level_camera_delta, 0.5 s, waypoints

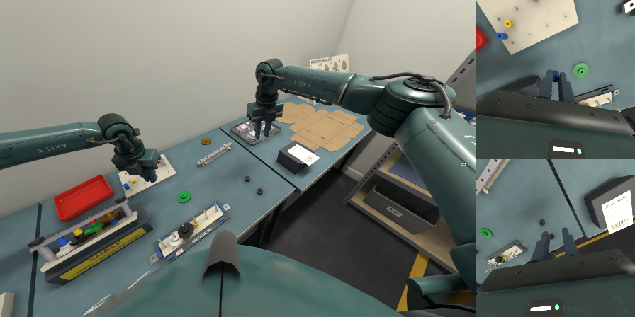R 88 345 479, 1 100 0, 93 -1 36, 26. L -299 426 343, -2 100 9, 100 1 6, 13. Base. Camera 546, 0 70 72, 100 0 0

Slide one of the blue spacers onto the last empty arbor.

R500500500 L672456414499532500487 B500500500
